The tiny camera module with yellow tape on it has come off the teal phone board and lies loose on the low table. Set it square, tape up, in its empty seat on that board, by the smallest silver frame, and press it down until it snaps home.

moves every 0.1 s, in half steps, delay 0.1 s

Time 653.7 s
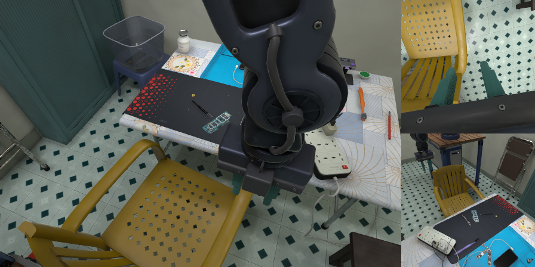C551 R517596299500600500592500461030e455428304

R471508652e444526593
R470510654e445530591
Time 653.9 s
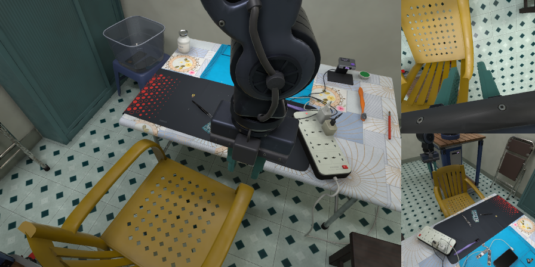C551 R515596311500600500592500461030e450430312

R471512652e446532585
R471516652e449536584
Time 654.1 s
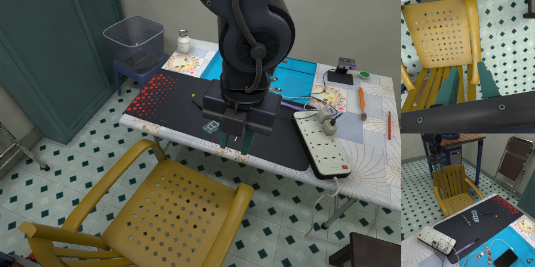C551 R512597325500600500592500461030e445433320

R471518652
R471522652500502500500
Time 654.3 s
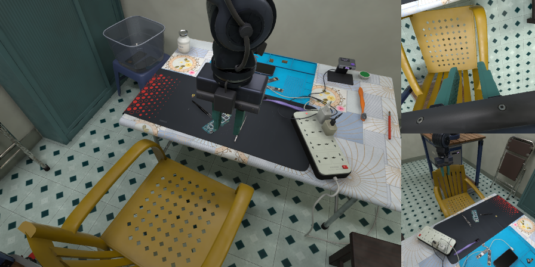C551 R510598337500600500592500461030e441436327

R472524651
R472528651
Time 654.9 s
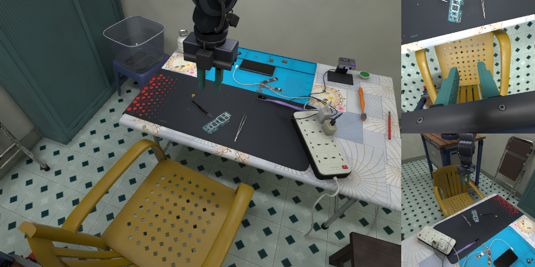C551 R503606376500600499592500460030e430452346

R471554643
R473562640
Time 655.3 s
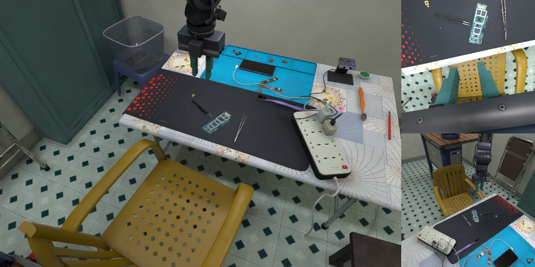C551 R498615400500600500591500459030e425467357

R477590624
R478602613500502500500
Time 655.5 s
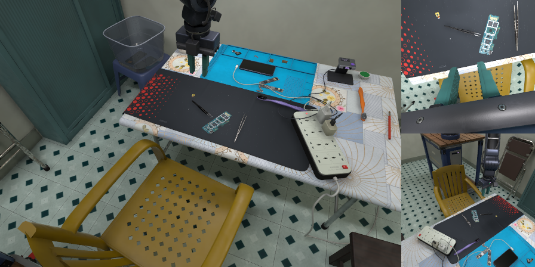C551 R496622411500600500591500459030e424477362

R480612602e494636545
R484618586e498636538
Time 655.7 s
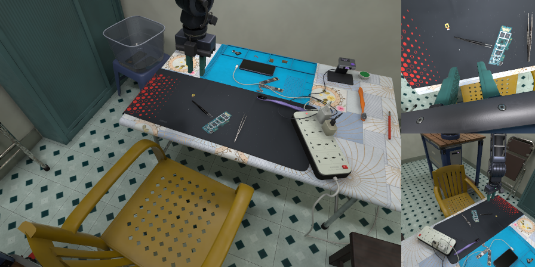C551 R494631421500600499591500459030e423488366

R488618570e504632527
R492606553e509614518
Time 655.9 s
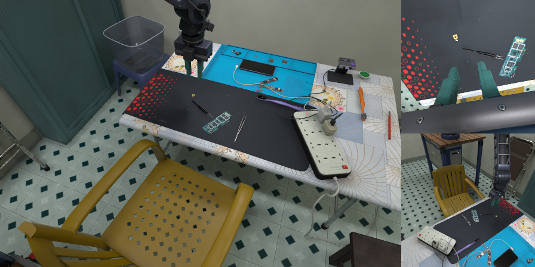C551 R493641428500600499591500458030e423500369

R495590536
R498566521
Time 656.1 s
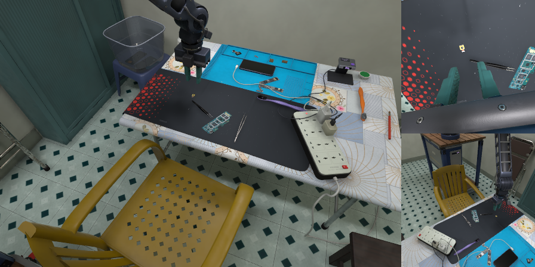C551 R492648432500600499591500458030e424505370

R499546511
R500526504
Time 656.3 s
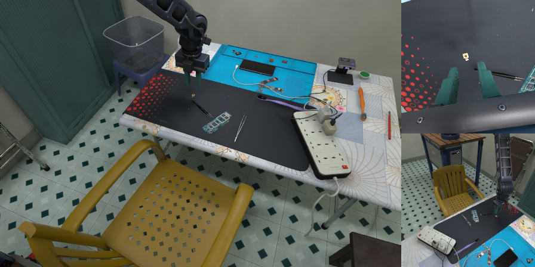C551 R492656434500600499591500458030e425514370

hold
hold
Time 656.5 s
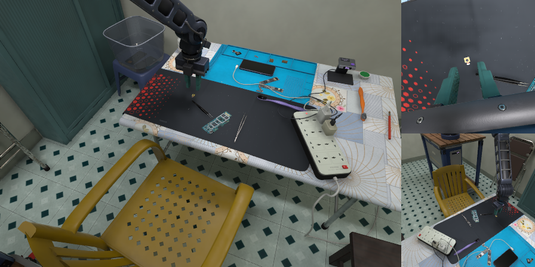C551 R492658435500600500591500458030e425515370

hold
R500510500500498500489
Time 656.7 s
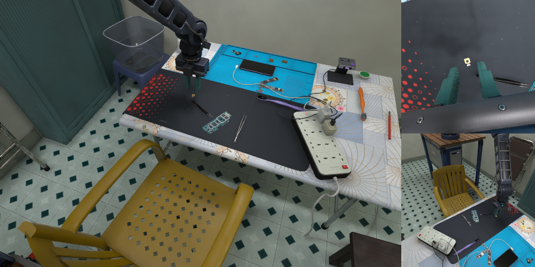C551 R492658435500600500591500458030e425515370

R499520502500496500500
R499534502500494500500
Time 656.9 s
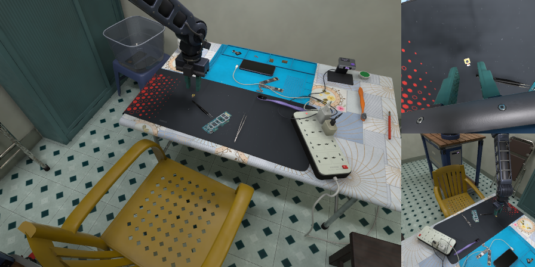C551 R492659435500600500591500459024e425516370

R497540501
R498538499500496500500
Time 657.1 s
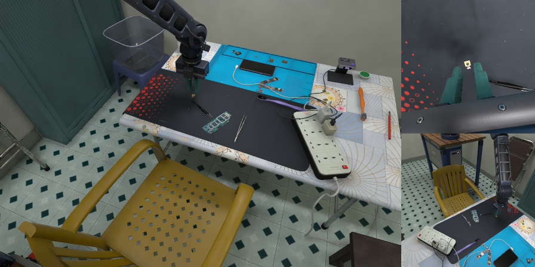C551 R492663435500600500592500461019e426519370

R497532501
R500522500
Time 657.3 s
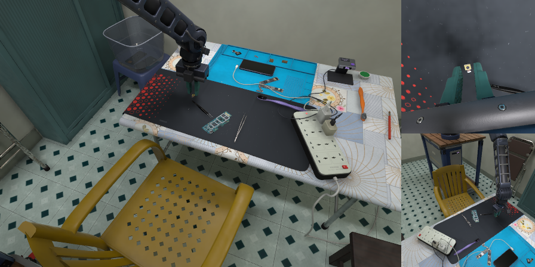C551 R491666435500600500592500462019e426522370

R499514502
R500508500
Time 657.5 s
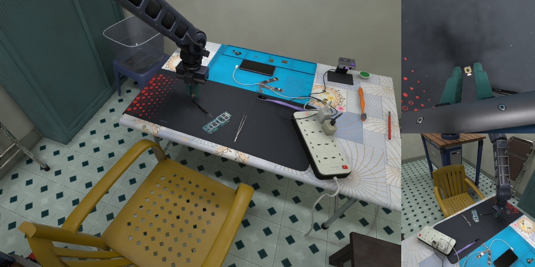C551 R492667435500600500592500462019e427523370

hold
R500504500502500501491
hold
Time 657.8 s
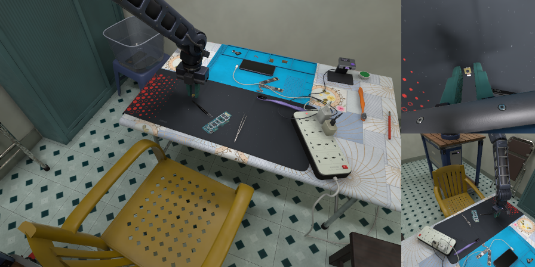C551 R492667435500600500592500462019e427523370

hold
hold
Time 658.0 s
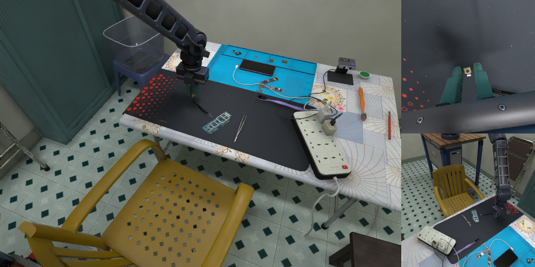C551 R492667435500600500592501462019e427523370

hold
hold
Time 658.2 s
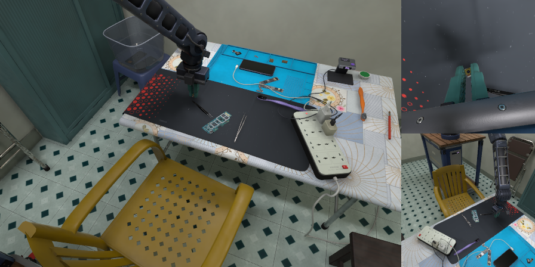C551 R492667435500600500592500462010e427523370

R497504501500500500490
hold
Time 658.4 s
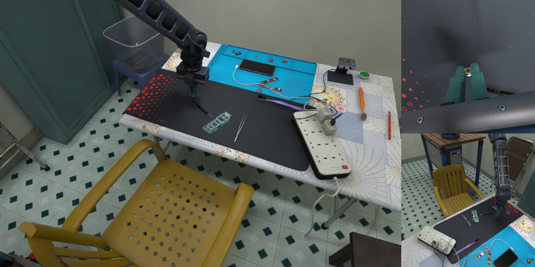C551 R492667435500600500592500462009e427523370

hold
hold
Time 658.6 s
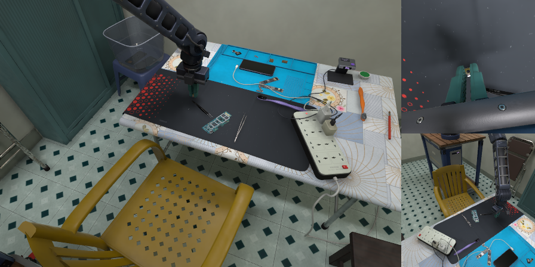C551 R492667435500600500592500462008e427523370

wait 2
R499492497
R500480491
R511464470500506500500
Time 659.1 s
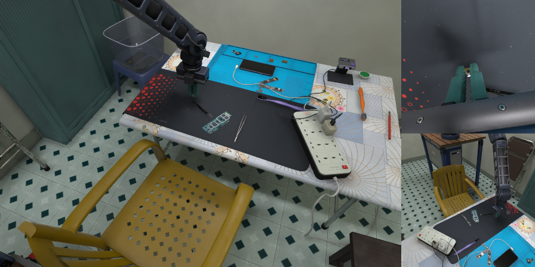C551 R492667435500600500592500462008e427522370

R524454447500512500500e503436495
R540456417500522500500
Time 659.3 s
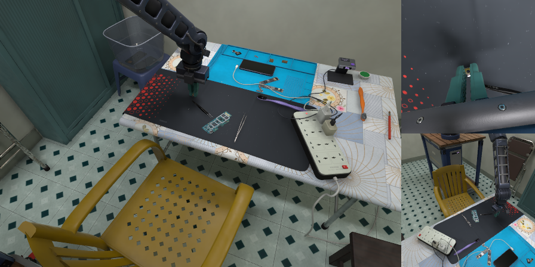C551 R493664432500600500592500460008e427517370

R549464395500530500500
R556478378498538499500
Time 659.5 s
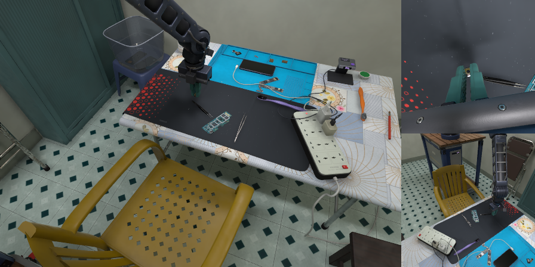C551 R496660425500600501589500454008e429510368

R556488373497540501500
R552500380497540501500
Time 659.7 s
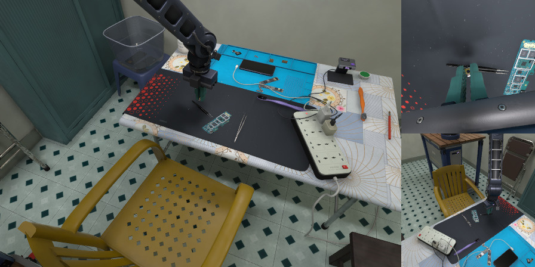C551 R501658415500600501583500445008e433505366

R549508390499536502500
R541516411500532500500
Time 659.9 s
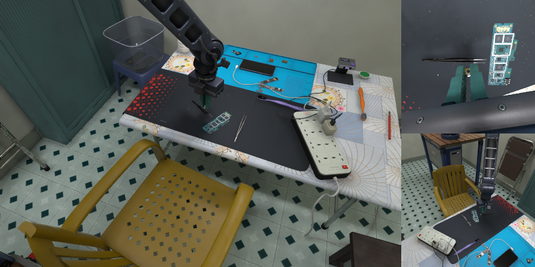C551 R505658404500600500576500435008e437503364

R532520427500526500500e530500486
R523522449500518500500
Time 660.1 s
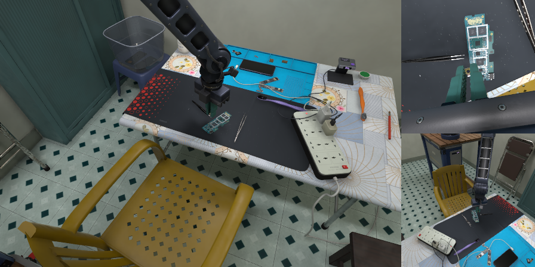C551 R509660397500600500570500428008e440502362

R515518463
R508512481500504500500
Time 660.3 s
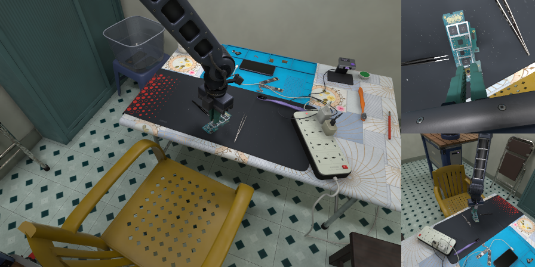C551 R511662392500600500566500425008e442503362

hold
hold
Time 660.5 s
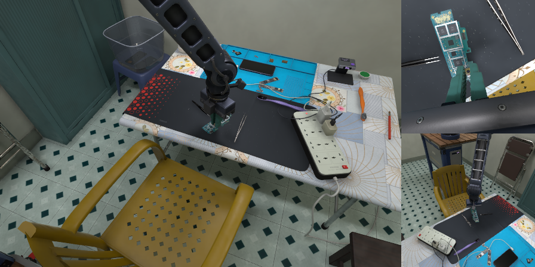C551 R511662391499600500565500424008e442503362

hold
R500504500
R501510498
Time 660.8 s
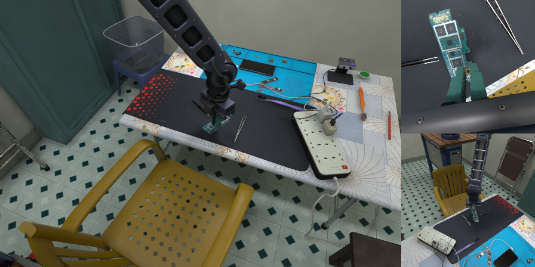C551 R511663391500600500565500424008e442504362

R502514496
R502516496
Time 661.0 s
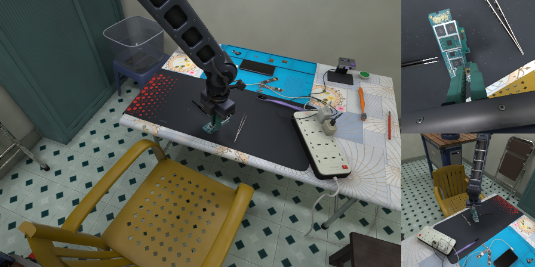C551 R511664391500600500565500424008e443505362

R501514498
R500512500500502500500
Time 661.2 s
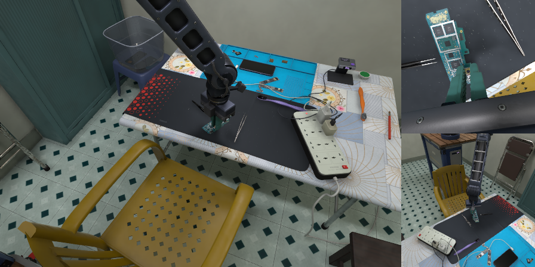C551 R511665390500600500565500424008e443506362

hold
R500504500500500500510
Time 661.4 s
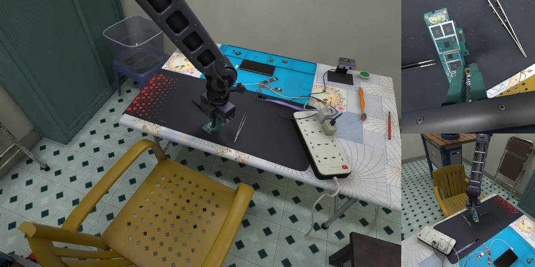C551 R511666391500600500565500424008e443506362

R501502498500500500508
hold
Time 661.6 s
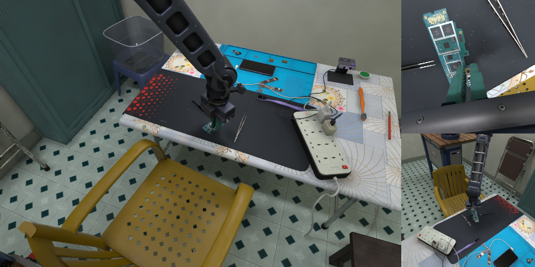C551 R511666391500600500565500424008e443507362

hold
hold
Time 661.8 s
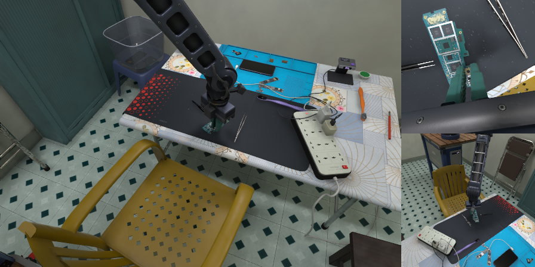C551 R512666390500600500565500424018e443507362

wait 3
R500494500
R500490500
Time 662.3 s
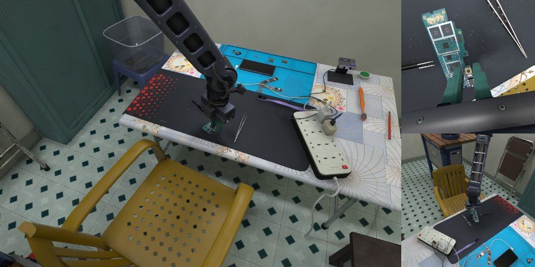C551 R512666390500600500565500424016e443507362

R500490500
hold
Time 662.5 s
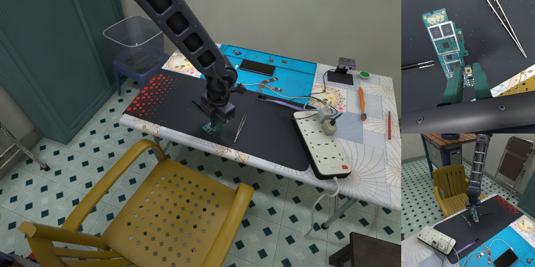C551 R512666390500600500565500424016e443506361

R500496500
R500498500500500500484
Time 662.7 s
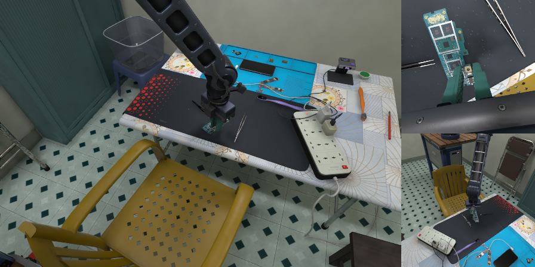C551 R512665390500600500565500424016e443506361

hold
hold
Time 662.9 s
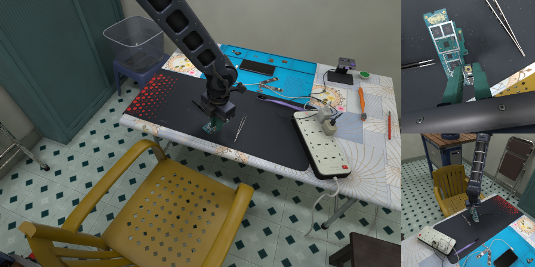C551 R512665390500600500565500424016e443505361

hold
hold
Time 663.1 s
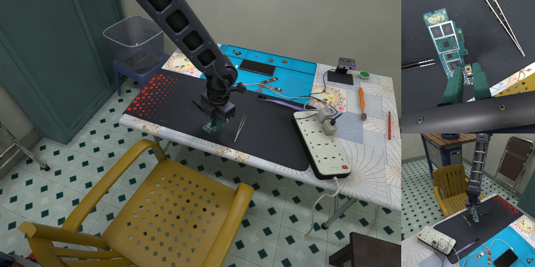C551 R512665390500600500565500424000e443505361

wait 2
R500502500
R500504500
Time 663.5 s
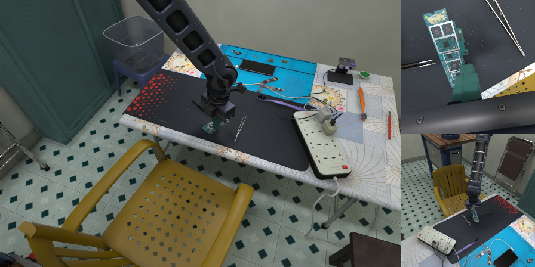C551 R512665390500600500565500424000e443506361

R500508500
R500508500
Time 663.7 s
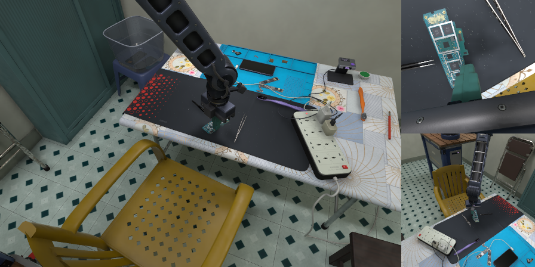C551 R512666390500600500565500424000e443506361

R500508500
R501508498
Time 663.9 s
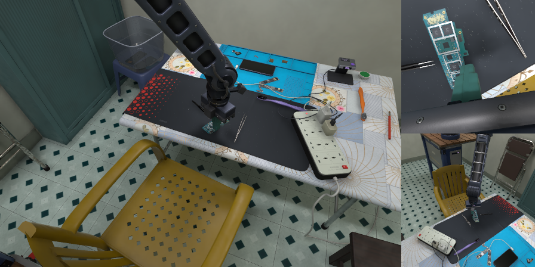C551 R512666390500600500565500424000e444506362

hold
R499508497
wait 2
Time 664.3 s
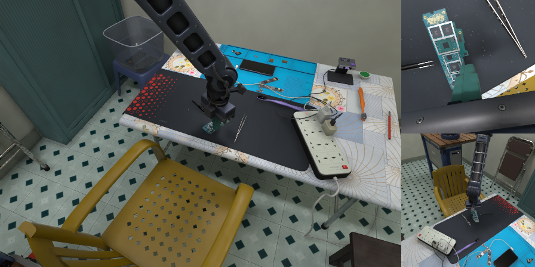C551 R512666390499600500565501424000e444506361

R499500497
R499490497500500500540
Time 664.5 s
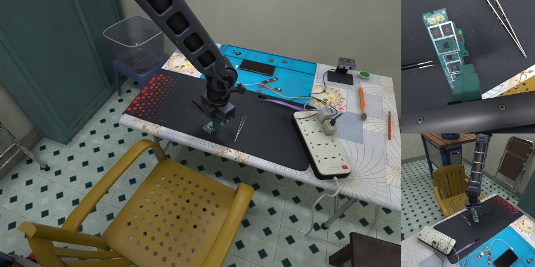C551 R512666390500600500565501424000e444506361

R499472497500500500540
R500450500500500500540
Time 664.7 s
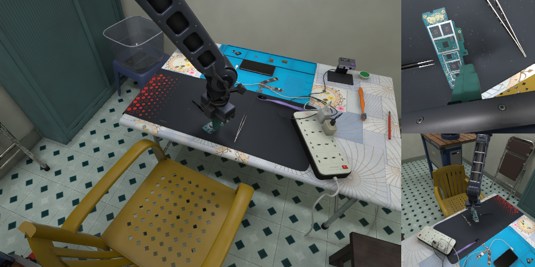C551 R511665390499600500565501424004e444505361

R501426503500500500540
R502412501500500500540e474432498
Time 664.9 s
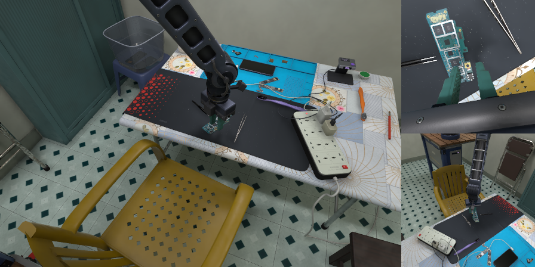C551 R511660390500600500565501424044e443500361

R500412500500500500540e472434497
R498424499500500500540e474442498
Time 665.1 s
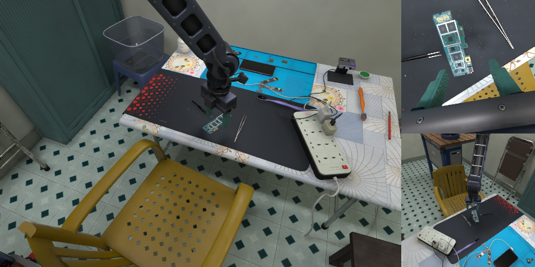C551 R512652390500600501565501424084e440494361

R500444500498500499526e484458496
R500462500e490472497
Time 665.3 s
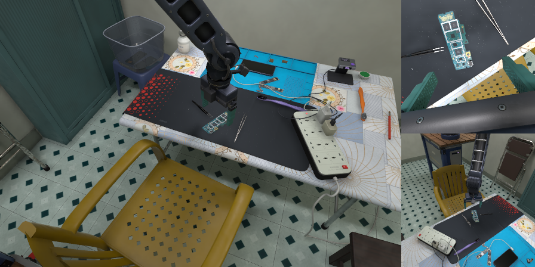C551 R512647390500600501565501424110e439492360

R500480500e494486499
Re498494499
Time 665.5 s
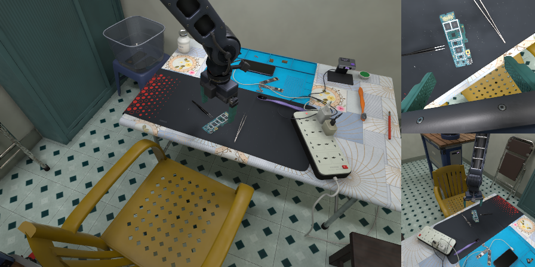C551 R512644390500600500565500424110e438488360

hold
hold
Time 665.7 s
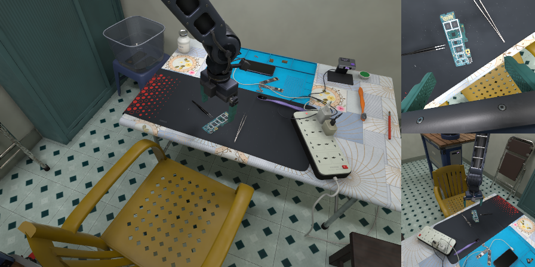C551 R512644390500600500565500424110e438488360

hold
hold
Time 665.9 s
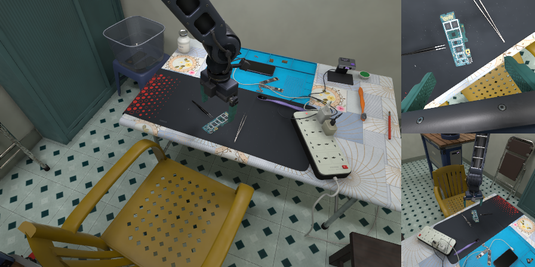C551 R512644390500600500565500424110e438488360

hold
hold
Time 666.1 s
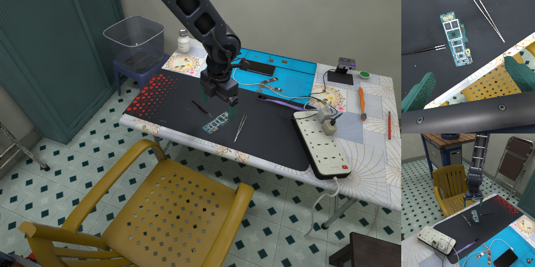C551 R512644390500600500565500424110e438488360

hold
hold
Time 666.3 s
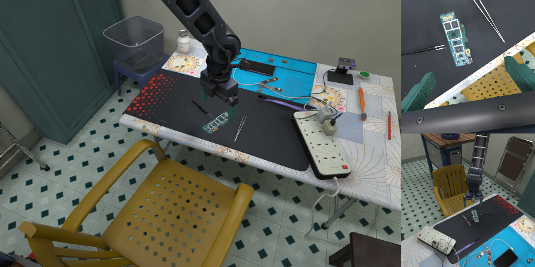C551 R512644390500600500565500424110e438488360

done
